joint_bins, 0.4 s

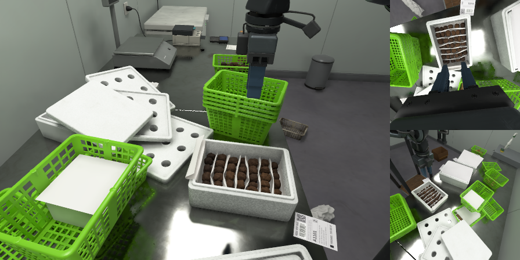R joints 94 108 -76 119 113 -94 31, 647 -251 1125, -1 0 -100, 7 100 0, 30. Torso joints 302. Camera 737 261 1369, 6 -81 -58, -100 -8 1

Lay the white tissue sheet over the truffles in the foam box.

81 129 108 98 120 135 147 82 127
